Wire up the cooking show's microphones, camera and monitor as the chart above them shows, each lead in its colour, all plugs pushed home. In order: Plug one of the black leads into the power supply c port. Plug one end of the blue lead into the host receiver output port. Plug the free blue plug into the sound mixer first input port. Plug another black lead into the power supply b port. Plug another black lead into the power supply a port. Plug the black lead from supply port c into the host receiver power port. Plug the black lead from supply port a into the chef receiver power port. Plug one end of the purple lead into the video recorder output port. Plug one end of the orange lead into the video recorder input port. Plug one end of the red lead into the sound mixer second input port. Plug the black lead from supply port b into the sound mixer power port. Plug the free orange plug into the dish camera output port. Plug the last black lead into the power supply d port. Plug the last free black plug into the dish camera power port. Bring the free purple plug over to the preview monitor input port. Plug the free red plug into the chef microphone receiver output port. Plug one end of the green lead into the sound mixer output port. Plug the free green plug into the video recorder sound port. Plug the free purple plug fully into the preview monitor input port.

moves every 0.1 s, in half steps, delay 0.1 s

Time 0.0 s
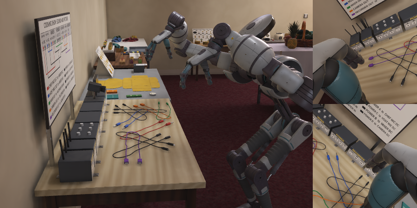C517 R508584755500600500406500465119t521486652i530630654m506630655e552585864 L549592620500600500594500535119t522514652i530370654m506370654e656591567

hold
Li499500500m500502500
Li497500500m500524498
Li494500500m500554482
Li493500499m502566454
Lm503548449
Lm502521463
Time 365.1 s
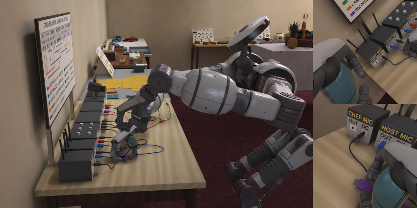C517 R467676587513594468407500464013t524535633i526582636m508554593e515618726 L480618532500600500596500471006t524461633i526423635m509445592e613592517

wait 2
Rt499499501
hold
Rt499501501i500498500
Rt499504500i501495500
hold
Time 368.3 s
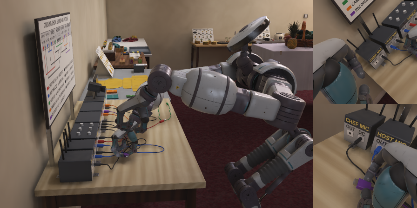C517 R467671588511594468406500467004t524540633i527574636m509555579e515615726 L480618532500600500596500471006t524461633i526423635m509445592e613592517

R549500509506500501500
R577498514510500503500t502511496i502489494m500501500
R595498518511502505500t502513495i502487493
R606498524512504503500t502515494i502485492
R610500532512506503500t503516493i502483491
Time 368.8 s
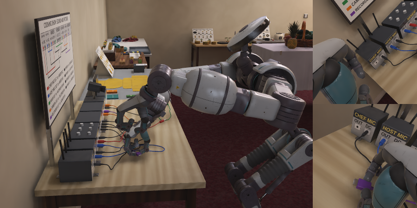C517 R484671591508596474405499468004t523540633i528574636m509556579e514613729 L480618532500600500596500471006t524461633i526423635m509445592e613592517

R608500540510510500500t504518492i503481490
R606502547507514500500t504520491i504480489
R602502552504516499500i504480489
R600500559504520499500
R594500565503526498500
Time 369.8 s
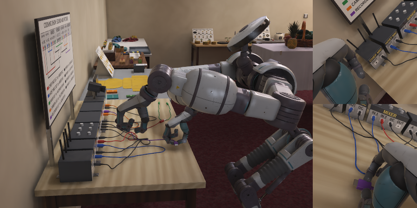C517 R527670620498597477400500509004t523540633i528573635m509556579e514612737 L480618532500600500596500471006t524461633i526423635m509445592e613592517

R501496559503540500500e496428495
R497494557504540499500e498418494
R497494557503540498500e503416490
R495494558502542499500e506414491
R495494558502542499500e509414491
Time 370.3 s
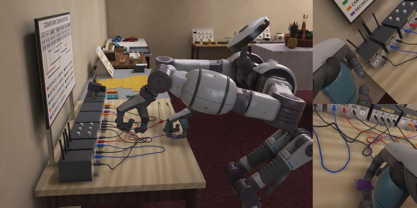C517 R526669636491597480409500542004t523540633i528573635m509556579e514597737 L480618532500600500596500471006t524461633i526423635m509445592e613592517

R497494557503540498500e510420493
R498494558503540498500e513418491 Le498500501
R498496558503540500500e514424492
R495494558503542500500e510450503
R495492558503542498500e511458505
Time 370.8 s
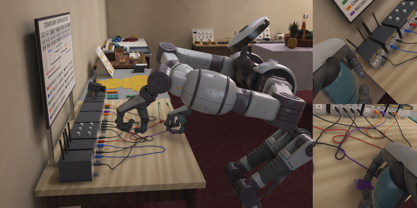C517 R525668651484597484430500571004t523540633i528573635m509556579e516577737 L480619532500600500596500471006t524461633i526423635m509445592e613592517

R495494558503542498500e510458510
R495494558502540499500e509468516
R495492561502540499500
R488486565502540499500e505486541
R476476576500538500500e518454549
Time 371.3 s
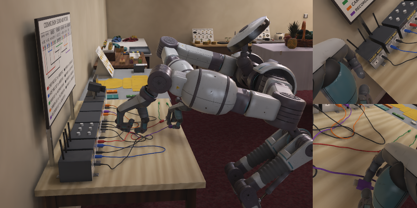C517 R524666666480598491460500592004t523540633i528573635m509556579e518569742 L480618532500600500596500471006t524461633i526423635m509445592e613592517

R465462585501532502500e525440566
R456450586501522502500e528450586
R450444584501512502500t504519491i503481489e531460596
R442448584500508503500t503515494i502485492m500500499e533470597
R438456585501504504500t503511496i502489495m500501498e533482597
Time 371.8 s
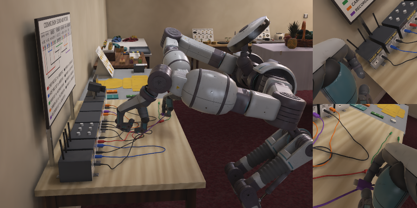C517 R514655688477597495479501598004t523540633i527573635m509556579e524558761 L480618532500600500596500471006t524461633i526423635m509445592e613592517

R433468588501504504500t503510496i502490495e534492594
R431478589499504506500t503512495i502488494m501500500e536496590
R433488591500504507500t503514494i502486492m500499501e532516595
R433494591500502507500t503516493i503484491
R431500592500502507500t503518492i502482490m500500501
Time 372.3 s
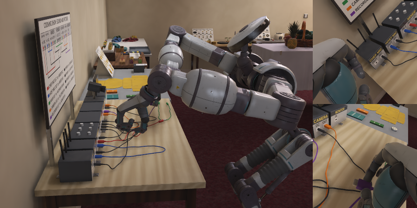C517 R497648711473596495483501599004t523540633i528573636m509556578e533556786 L480618532500600500596500471006t524461633i526423635m509445592e613592517

R431500592500504507500t503520491i502480489
R433500591t504521490i498481488
R433500591499504506500i495482489e536512560
R433500591500504507500e534518557
R431500592500504507500e530544562
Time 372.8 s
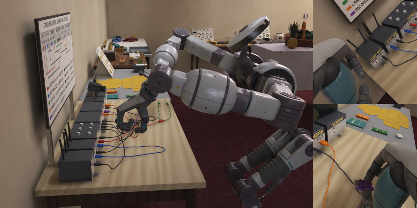C517 R479648734470595495486501599004t522540633i527572636m509556578e543562805 L480618532500600500596500471006t524461633i526423635m509445592e613592517

R431500592500502507500e530546558
R431502592500502507500
R433502591500504507500
R431504589500504507500e520536535
R431514589500502507500e517548534
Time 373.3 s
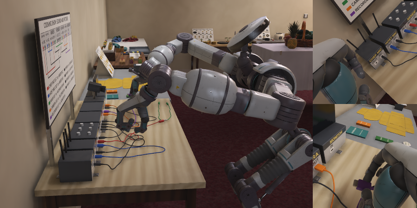C517 R461648758466594496489501599004t522540633i528572636m509556578e550570818 L480618532500600500596500471006t524461633i526423635m509445592e613592517

R431526589500502507500
R435536587500502507500
R438542582500504507500
R444546573
R450544564500502507500t506521490
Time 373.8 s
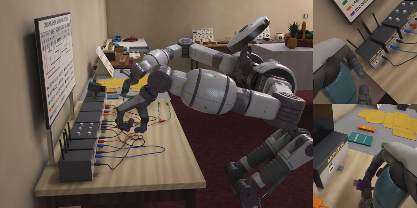C517 R444656781462592496491500600004t522540633i528572636m509556578e553580825 L480618532500600500596500471006t524461633i526423635m509445592e613592517

R462536547e498512501
R474524532e496508498
R485510513e495504496
Rt506520491i502482490
Rt505516493i501486492m500500499
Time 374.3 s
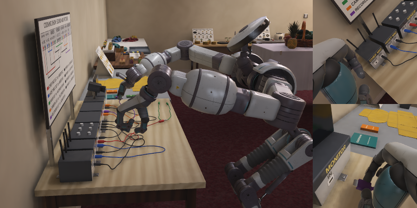C517 R437663790460591497492500600004t522540633i528572636m509556578e553584825 L480618532500600500596500471006t524461633i526423635m509445592e613592517

Rt505512495i500489494m500501498
Rt504511496i500491495m500500499
Rt503512495i502489495
Rt502511496i502490495m500499501
R497500500
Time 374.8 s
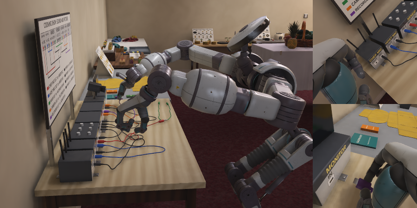C517 R437663790459591497492500600005t525539633i527574636m509556577e553584825 L480618532500600500596500471006t524461633i526423635m509445592e613592517

R486508498503502493500
R472516498505504486500m500500501
R459524498506504481500t502512495i502489494
R454526499506504481500t502511496i502490495
R458522496505502486500t502512495i502489494
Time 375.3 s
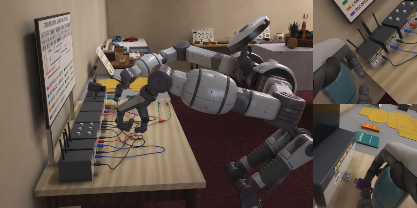C517 R431667790469595500494498600005t524539633i527574636m509556578e546584819 L480618532500600500596500471006t524461633i526423635m509445592e613592517

R466516497503502493500t502514494i502487493
R482508499t503516493i503485492
Rt502512495i502488494m500500499
Rt502510496i502490495
hold
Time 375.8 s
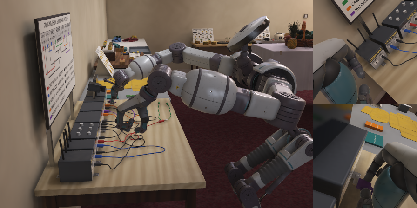C517 R425670789473596502495497600005t524539633i527573636m509556578e539586811 L480618532500600500596500471006t524461633i526423635m509445592e613592517

R498500501
R498500501502500499500
R492500499502502499500
R488498497
R486498498500502500500
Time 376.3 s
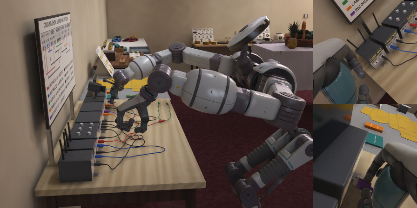C517 R424670789474596503496496600005t524539633i527574636m509556578e539586810 L480618532500600500596500471006t524461633i526423635m509445592e613592517

R489498498
R493500500
R498502501
R500504503t502512495i502487493m500500501
R498506504i502488494
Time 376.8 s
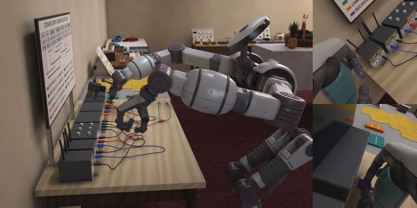C517 R423670789474596503496496600005t524539633i527573636m509556578e537587808 L480618532500600500596500471006t524461633i526423635m509445592e613592517

R497504502t502510496i502490495
R497500500499502498500t502511496i502489494
R496496498496502498500t503513495i502487493
R494496499494504499500t504515494i503485492
R494496499503504500500t504517493i504483491
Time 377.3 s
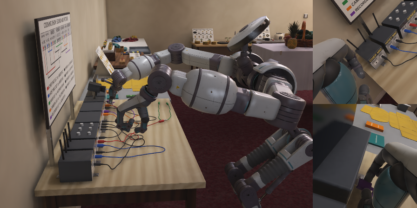C517 R422670789474597501497498600005t523539633i527573636m509556579e537587808 L480618532500600500596500471006t524461633i526423635m509445592e613592517

R493496497510506500500t504519491i504481489
R489498495503506500500t504521490i501479487
R488498494493504500500t505520490
R490498497496502501500
R489500498503502500500
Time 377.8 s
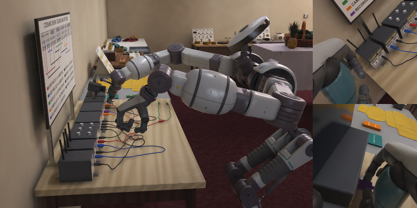C517 R422669790474597502502498600003t520541633i529573636m509556579e536587806 L480618532500600500596500471006t524461633i526423635m509445592e613592517

R488500497
R486500495
R485500496
hold
R485500496
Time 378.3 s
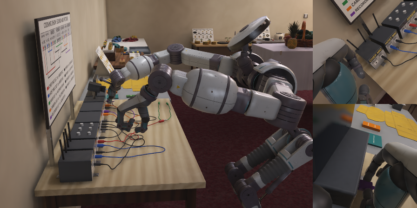C517 R421669790474596504503497600003t519541632i529574636m509556579e535588805 L480618532500600500596500471006t524461633i526423635m509445592e613592517

R485500496
hold
R485502496
hold
hold
Rt506520490i502480488
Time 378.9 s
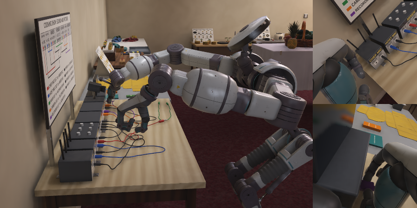C517 R420669789473596504502497600003t520541633i529573636m509556579e534588804 L480618532500600500596500471006t524461633i526423635m509445592e613592517

R495500496
hold
hold
hold
hold
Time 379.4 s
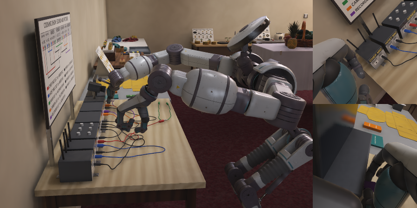C517 R419669789474596504503496600002t520542632i528573635m509556579e534588804 L480618532500600500596500471006t524461633i526423635m509445592e613592517

hold
hold
hold
hold
hold
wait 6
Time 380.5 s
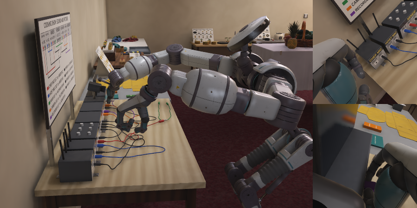C517 R419669789474596504503496600002t519542631i528573636m509556579e534588803 L480618532500600500596500471006t524461633i526423635m509445592e613592517

hold
hold
hold
hold
hold
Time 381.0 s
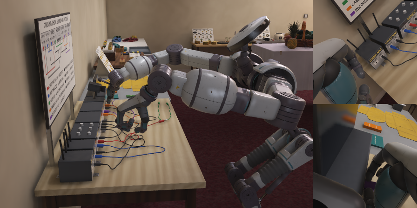C517 R419669789474596504503496600002t519542631i528573636m509556579e534588803 L480618532500600500596500471006t524461633i526423635m509445592e613592517

hold
Rt506518492
hold
hold
hold
